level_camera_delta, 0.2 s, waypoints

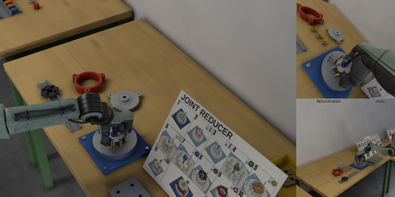R -111 1102 1074, 0 100 0, 61 1 79, 32, tips 20 22 132, 21 91 135, 8 54 76, -14 52 68. Base. Camera 1975, 0 66 76, 100 0 0

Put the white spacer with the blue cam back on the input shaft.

R500505500500502500484t501505499i500495499m500499501r500500500 B500500500
